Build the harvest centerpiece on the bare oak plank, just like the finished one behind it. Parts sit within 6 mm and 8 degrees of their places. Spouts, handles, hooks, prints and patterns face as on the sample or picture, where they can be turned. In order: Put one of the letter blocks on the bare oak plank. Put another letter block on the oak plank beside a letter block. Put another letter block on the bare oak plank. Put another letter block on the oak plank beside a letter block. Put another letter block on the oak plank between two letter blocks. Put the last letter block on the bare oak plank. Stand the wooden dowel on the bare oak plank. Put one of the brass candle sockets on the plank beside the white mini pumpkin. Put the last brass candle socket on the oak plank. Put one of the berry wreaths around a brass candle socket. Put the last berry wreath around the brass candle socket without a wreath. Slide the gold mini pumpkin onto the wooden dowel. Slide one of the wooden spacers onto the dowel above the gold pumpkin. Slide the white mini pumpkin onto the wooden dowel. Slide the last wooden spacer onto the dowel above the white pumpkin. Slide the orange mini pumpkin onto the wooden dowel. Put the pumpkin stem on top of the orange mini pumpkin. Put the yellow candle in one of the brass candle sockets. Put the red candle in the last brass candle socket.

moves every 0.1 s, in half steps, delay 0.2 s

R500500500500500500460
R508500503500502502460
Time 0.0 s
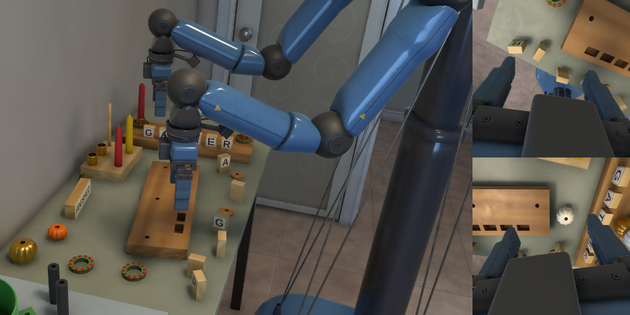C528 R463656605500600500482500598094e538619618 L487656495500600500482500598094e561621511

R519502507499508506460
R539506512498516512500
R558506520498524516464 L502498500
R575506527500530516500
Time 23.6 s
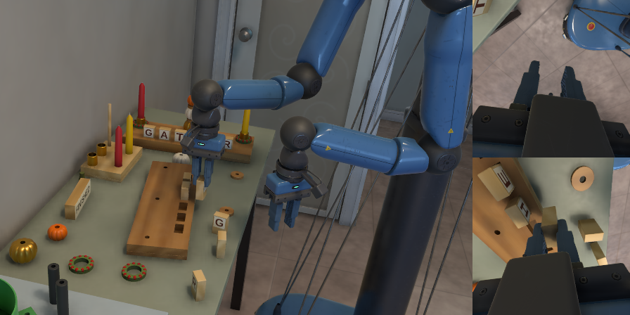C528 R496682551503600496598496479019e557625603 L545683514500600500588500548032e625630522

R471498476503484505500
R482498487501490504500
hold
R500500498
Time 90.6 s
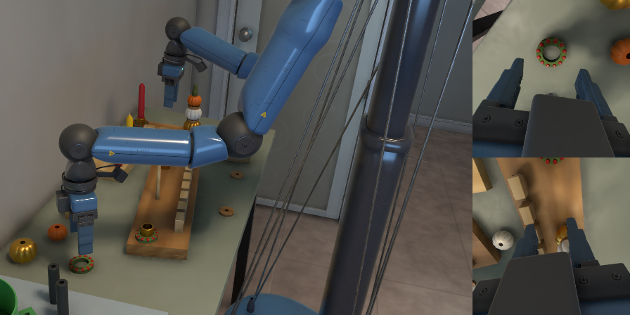C528 R466672656496600500515501599042e543628632 L437688491500600500457500590072e515626510

hold
R500498502
hold
hold
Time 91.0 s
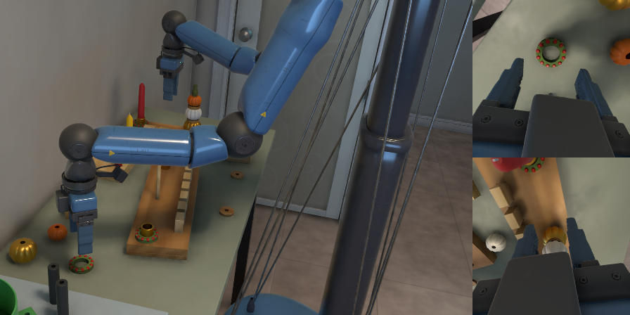C528 R465670663500600500519500598042e538627635 L437689491500600500457500590072e515626510

L500516500
L500534500
L500554500
L500564500
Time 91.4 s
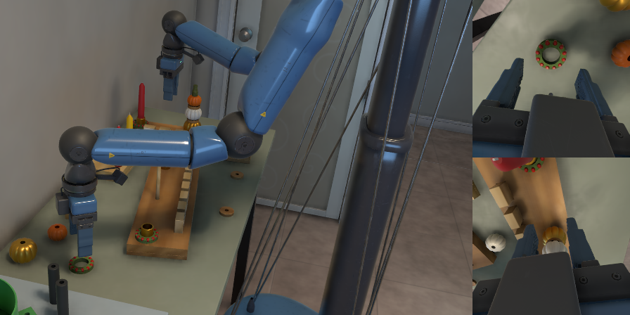C528 R465670663500600500519500598042e538627635 L437691491500600500457500590072e515626510

L502552500
L500530500500500500473
L500516500
L500508500
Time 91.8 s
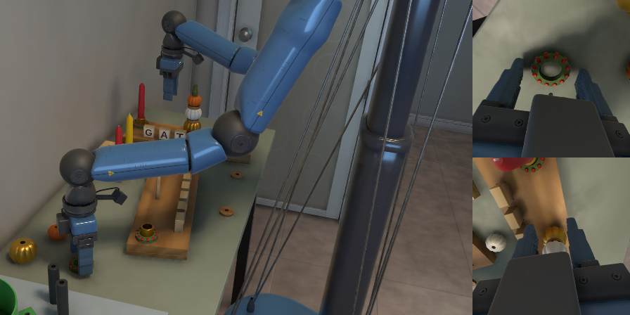C528 R465670663500600500519500598042e538627635 L437703491500600500457500590072e513625509

hold
hold
hold
hold
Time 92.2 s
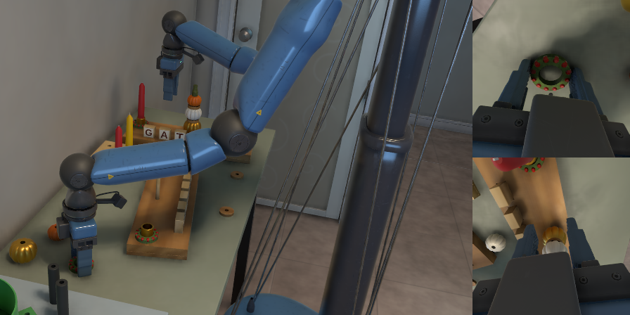C528 R465670663500600500519500598042e538627635 L437705491500600500457500590049e512625509

hold
L500500500500500500495
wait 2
L502484500
L501470504
L505462521
L510462542
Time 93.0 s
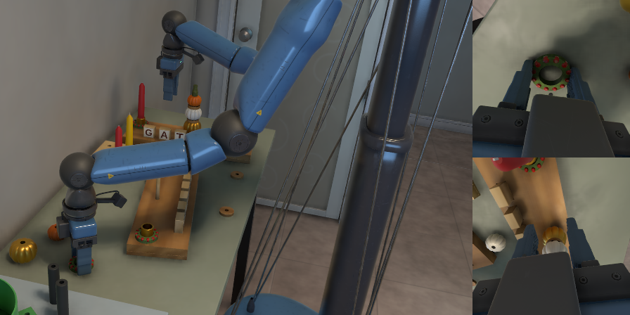C528 R465670663500600500519500598042e538627635 L437703491500600500457500590048e512625509

L519472567500502498500
L522480588501502496500
L525486596501502496500
L525486598501502496500
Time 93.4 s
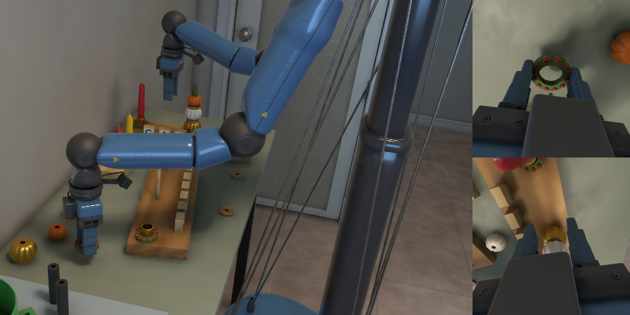C528 R465670663500600500519500598042e538627635 L439696500500600500457500590048e517627513

L525484598501502496500
L525482596501502496500
L523482596501502496500
L523484598501502496500
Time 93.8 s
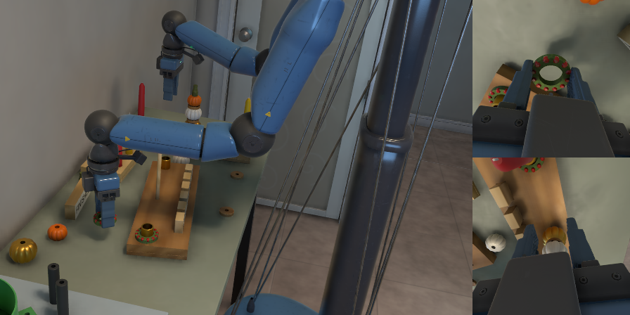C528 R465670663500600500519500598042e538627635 L445692522503600499458502591048e523629519

L522486600503502496500
L525488598503502496500
L525488596
L527486597
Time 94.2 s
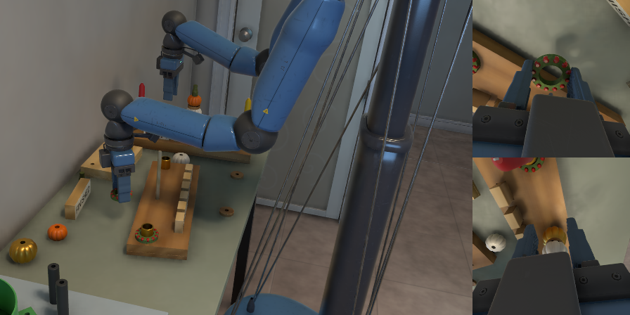C528 R465670663500600500519500598042e538627635 L450689544506600499460503591048e524629524

L531486595
L535488594502500502500
L540490592501498506500
L540488590501496506500
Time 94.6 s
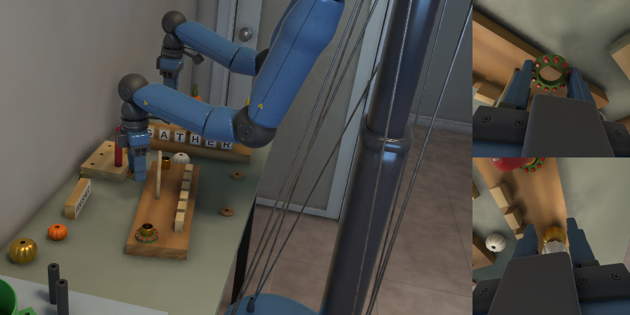C528 R465670663500600500519500598042e538627635 L456686566506600499460503592048e524628530

L536490578501496506500
L530492563501496504500
L522494545502496502500
L512496528502498502500
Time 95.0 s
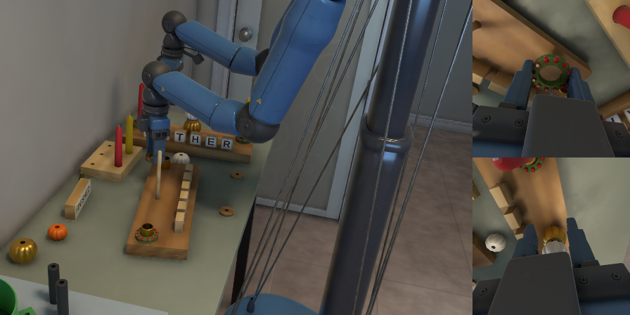C528 R465670663500600500519500598042e538627635 L465684585502600499458501591048e526628535

L505500511
hold
hold
L507504511
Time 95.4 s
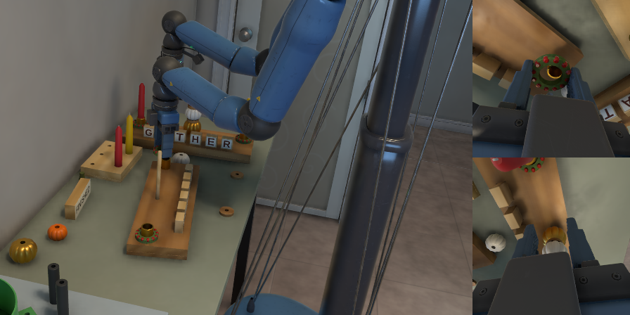C528 R465670663500600500519500598042e538627635 L468683592500600500457500590048e526628537

L511510522
L510518518
L507524509
L503522505
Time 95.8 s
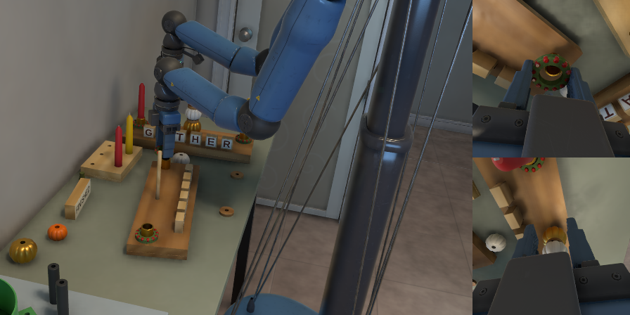C528 R465670663500600500519500598042e538627635 L469684594500600500457500590048e526627538

L500518500
L500516500
L500512500
L500506500
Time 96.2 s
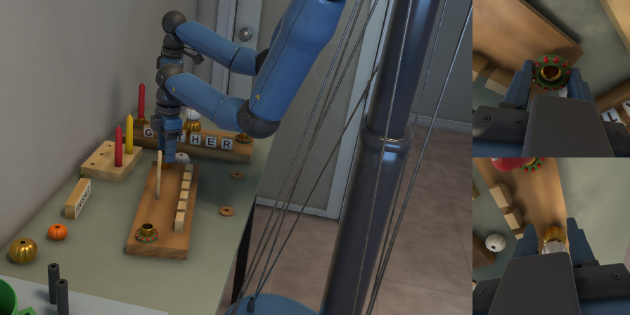C528 R465670663500600500519500598042e538627635 L470689596500600500457500590048e526627539

hold
hold
L500512500
L500524500
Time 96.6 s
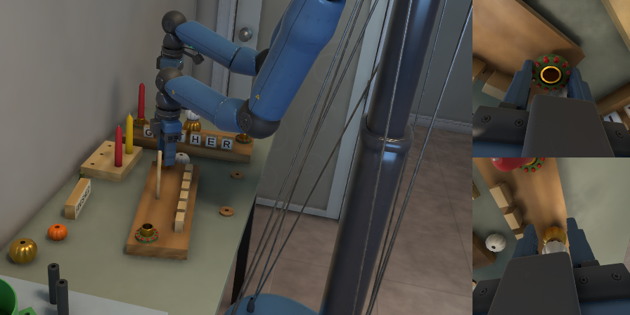C528 R465670663500600500519500598042e538627635 L470691596500600500457500590048e526627539

L500524500
L500518500500500500517
L500510500
hold
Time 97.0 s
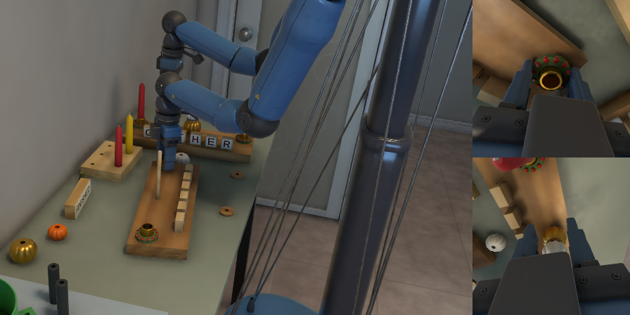C528 R465670663500600500519500598042e538627635 L470695596500600500457500590048e526627539

hold
hold
hold
hold
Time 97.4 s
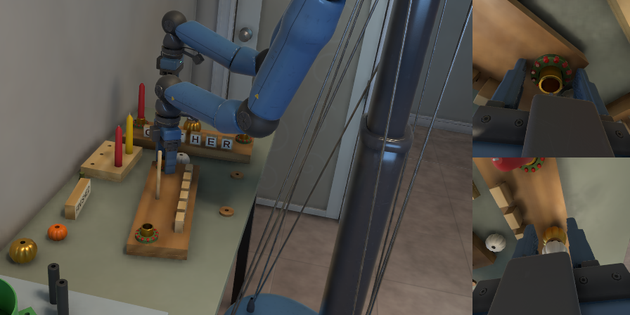C528 R465670663500600500519500598042e538627635 L470696596500600500457500590065e526627540

hold
L500484500500500500512
L498468498500502500500
L488456486502516498500
L474454470505530495500
L460466452507548491500
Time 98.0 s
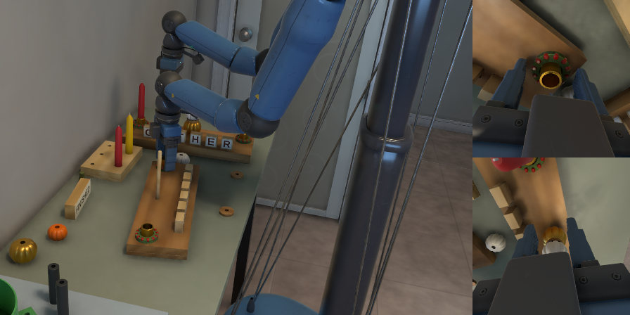C528 R465670663500600500519500598042e538627635 L470693596500600500457500590065e526627539

L450482436508564487500
L450492426504570486500
L455498421500570486500
L461500420496572487500
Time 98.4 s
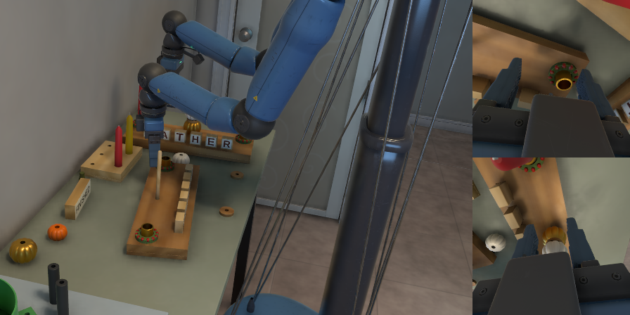C528 R465670663500600500519500598042e538627635 L462685586507600504491497600077e522627536

L463502418493572489500
L463502416491572489500
L464502414491572489500
L460502414489572490500
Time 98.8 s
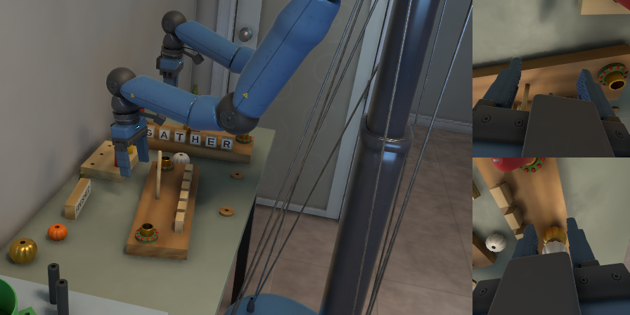C528 R465670663500600500519500598042e538627635 L452686568518598496544496590077e513624535

L457502415489572494500
L455500417488572496500
L455500419486572496500
L455500419486572498500
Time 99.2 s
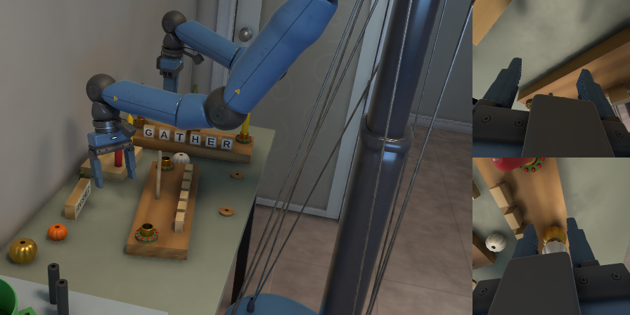C528 R465670663500600500519500598042e538627635 L443686549518596478584496554077e507621533

L455500419488572502500
L455500421487574504500
L454502423487574504500
L452500425489572507500
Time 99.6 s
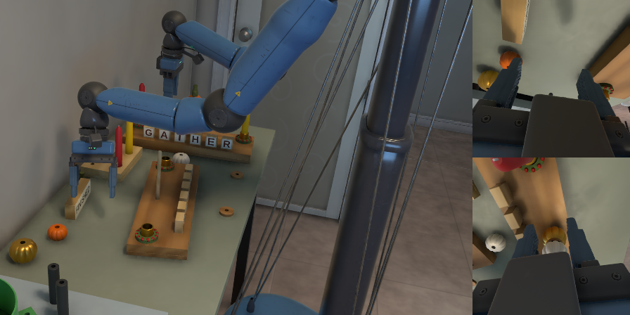C528 R465670663500600500519500598042e538627635 L433686530504593464600497502077e507622529

L452500425491572509500
L454500427490574511500
L453500431490572511500
L458498440492562511500
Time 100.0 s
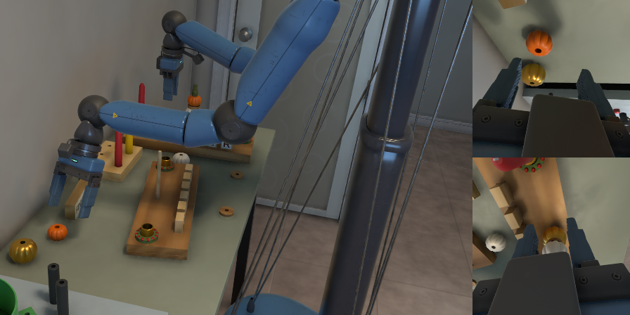C528 R465670663500600500519500598042e538627635 L422687513479590461586498449077e513626523

L467498451497552510500
L476498468497538508500
L486498482497522506500
L495498491500510502500
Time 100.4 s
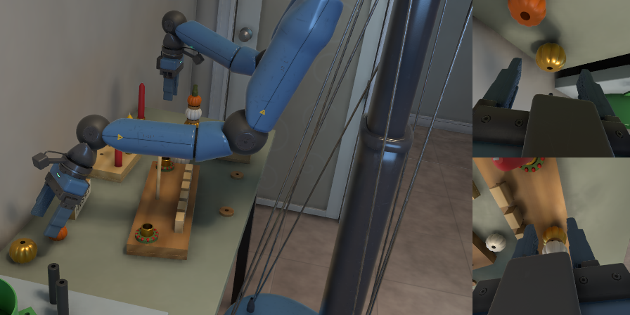C528 R465670663500600500519500598042e538627635 L413687499457586473553500415077e518628517

hold
hold
hold
hold
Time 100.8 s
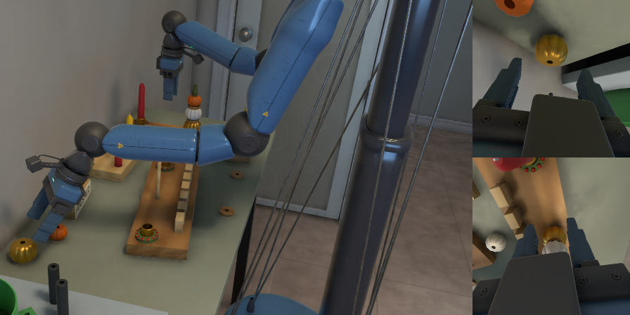C528 R465670663500600500519500598042e538627635 L411687497452585477544500410077e519628516

L492514497
L483532494
L473548488
L468554485
L475544488
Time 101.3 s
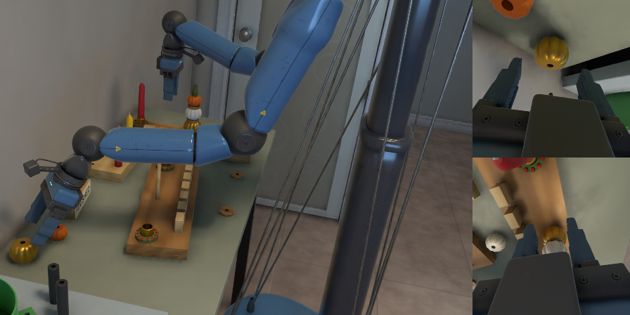C528 R465670663500600500519500598042e538627635 L410690496452585477544500410077e516627515

L485528492500500500474
L493512495
L498504498
L500500500
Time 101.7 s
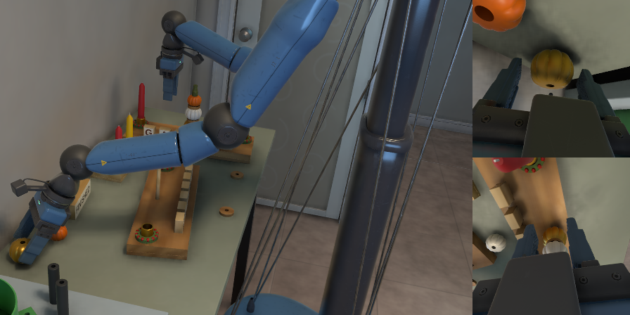C528 R465670663500600500519500598042e538627635 L404700494452585477544500410077e507623514

hold
hold
hold
hold
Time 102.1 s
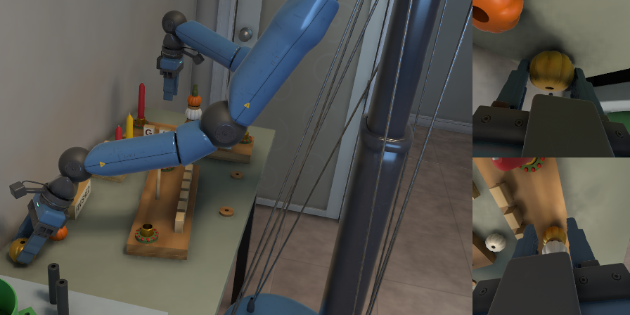C528 R465670663500600500519500598042e538627635 L404701493452585477544500410056e506622514

L500500500500500500494
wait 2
L502484502
L503466505
L514450516
L532444533
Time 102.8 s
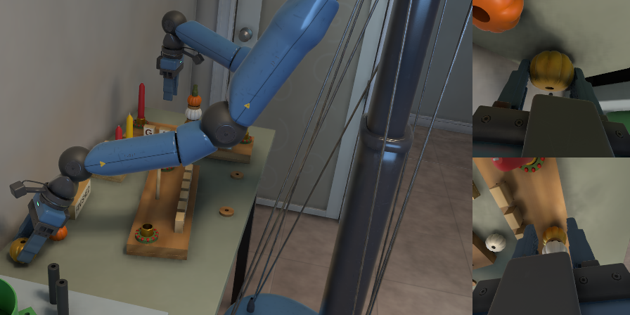C528 R465670663500600500519500598042e538627635 L404700493453585477544500410056e507623514

L547446553
L559452569
L562452573
L561450571
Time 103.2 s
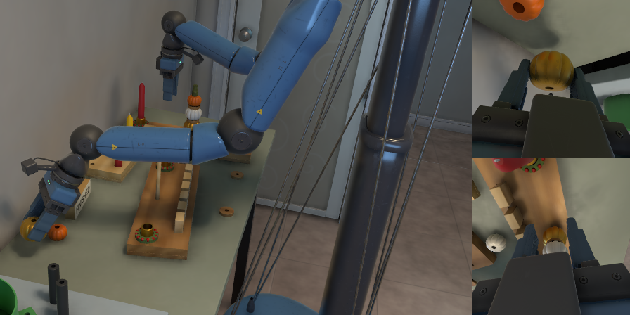C528 R465670663500600500519500598042e538627635 L410688500452585477544500410056e517627517

L561450569
L563450569
L563452571
L562452573
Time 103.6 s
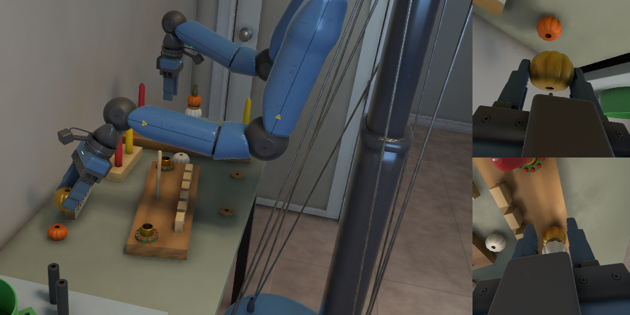C528 R465670663500600500519500598042e538627635 L424677516452585477544500410056e531631520

L562452573
L563450571
L561450571
L561454571
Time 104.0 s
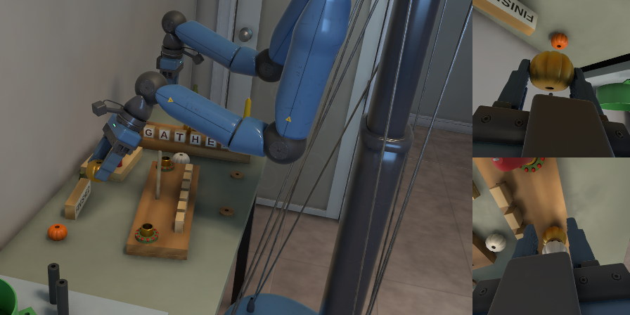C528 R465670663500600500519500598042e538627635 L438667532452585477544500410056e540632520

L554458564
L545464553
L531474539
L519484523
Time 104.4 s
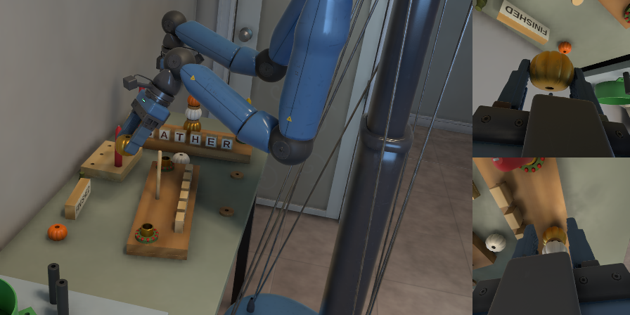C528 R465670663500600500519500598042e538627635 L451656547452585477544500410056e543632520

L509492511
hold
hold
hold
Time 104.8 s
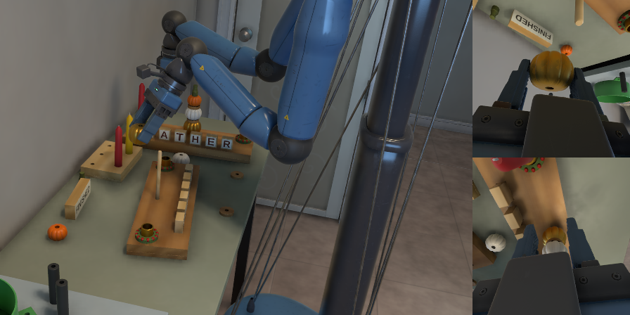C528 R465670663500600500519500598042e538627635 L456653553452585477544500410056e543632521

L516498500
L534498501
L548502501
L556508502
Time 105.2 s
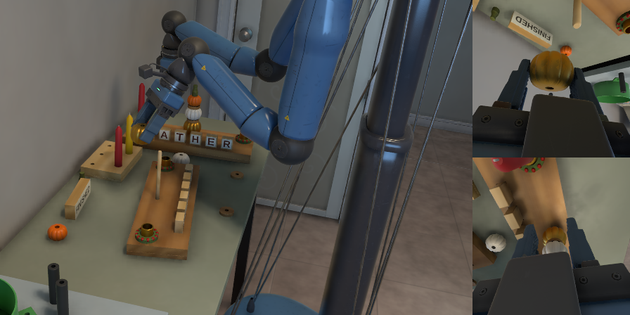C528 R465670663500600500519500598042e538627635 L458653553452585477544500410056e544632520

L542514502
L520520501
L506522499
L502520500
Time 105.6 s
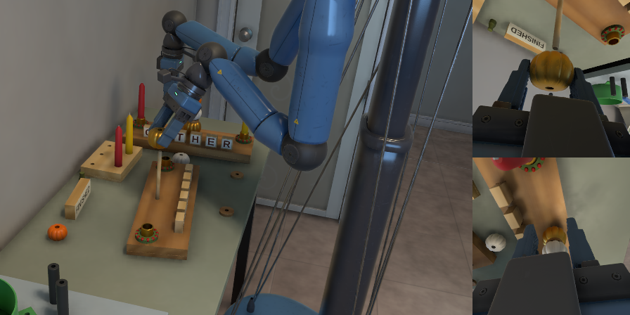C528 R465670663500600500519500598042e538627635 L468655553452585477544500410056e550632515

L500516500
L500512500
hold
hold
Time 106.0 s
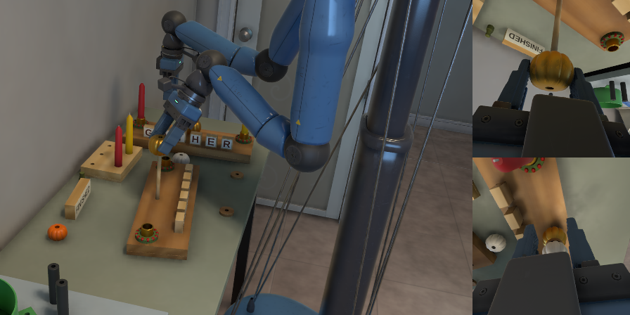C528 R465670663500600500519500598042e538627635 L468660553452585477544500410056e552632514

hold
hold
L500514500
L500532500
L502546500
